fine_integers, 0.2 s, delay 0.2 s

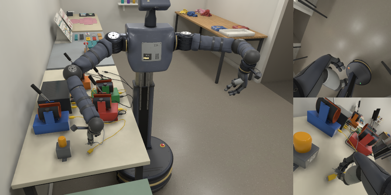R 437 -388 862, 1 -11 -99, -100 -8 0, 6, tips 14 35 125, 24 56 126, 7 57 125, -10 43 56, -22 42 51. L 441 372 1132, -24 -63 -74, 14 -78 61, 29, tips 15 -25 124, 23 -68 126, 6 -69 125, -10 -40 66, -22 -39 59. Base. Camera 1382 -284 1711, -84 18 -52, 18 98 4
43717,-38786,86161,22567,-20757,1208,631,1428,3497,12457,2351,5562,12591,696,5695,12497,-1039,4301,5563,-2208,4210,5104,44063,37188,113237,24376,640,-3534,2857,1465,-2495,12433,2329,-6844,12562,613,-6859,12522,-983,-4032,6581,-2163,-3925,5919,0,0,0

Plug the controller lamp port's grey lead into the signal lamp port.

43876,-39810,86349,22435,-21002,1043,0,1728,5597,11657,2165,4474,12082,587,4720,12015,-1073,4253,5591,-2141,4121,5173,44048,37178,113262,24375,638,-3535,2902,1398,-2426,12432,2328,-6932,12559,610,-6865,12519,-984,-4036,6596,-2098,-3903,5836,1,0,4
